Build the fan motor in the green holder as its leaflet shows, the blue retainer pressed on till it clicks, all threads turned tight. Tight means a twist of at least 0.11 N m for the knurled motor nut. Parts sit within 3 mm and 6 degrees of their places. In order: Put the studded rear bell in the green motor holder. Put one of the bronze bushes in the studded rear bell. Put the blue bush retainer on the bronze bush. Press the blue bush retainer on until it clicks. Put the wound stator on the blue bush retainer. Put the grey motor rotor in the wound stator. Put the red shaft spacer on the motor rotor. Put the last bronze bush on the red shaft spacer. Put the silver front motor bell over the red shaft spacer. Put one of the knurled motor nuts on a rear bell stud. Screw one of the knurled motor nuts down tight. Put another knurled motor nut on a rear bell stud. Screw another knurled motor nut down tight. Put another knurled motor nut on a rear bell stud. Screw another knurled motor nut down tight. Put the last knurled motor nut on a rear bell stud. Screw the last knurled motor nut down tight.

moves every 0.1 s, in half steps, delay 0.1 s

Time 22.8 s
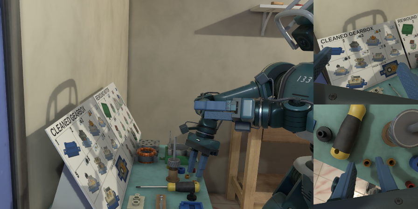C512 R536605475478597486443499582033e556561557 L529540428407507536536538585110e635541357

R500534500
R500536502
R500528502
R500514500
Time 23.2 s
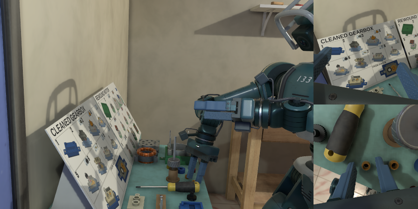C512 R536611475478597486443499582033e557564557 L529540428407507536536538585110e635541357

hold
R500500500
hold
R500500500498500500476
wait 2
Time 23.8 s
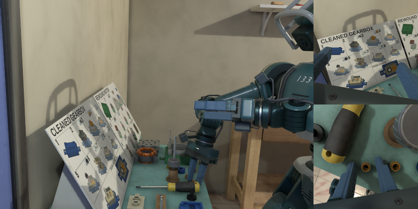C512 R536612475478596485443500582027e557565558 L529540428407507536536538585110e635541357

hold
hold
hold
R500498500
R500480500502502500500
